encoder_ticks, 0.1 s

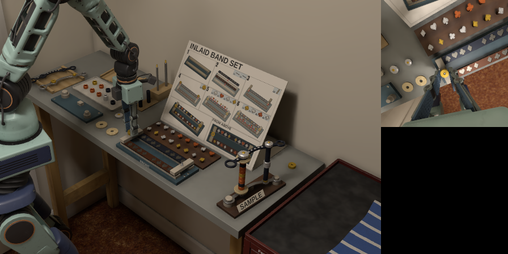R joints 41 26 39 131 -31 32 -159, 386 -39 64, 1 -1 -100, 2 -100 1, 25. Torso joints 396. Base. Camera -276 -1412 1093, 45 69 -56, 84 -55 0
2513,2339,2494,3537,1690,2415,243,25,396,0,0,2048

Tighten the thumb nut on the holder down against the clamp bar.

2514,2339,2495,3537,1691,2416,241,15,396,0,0,2048
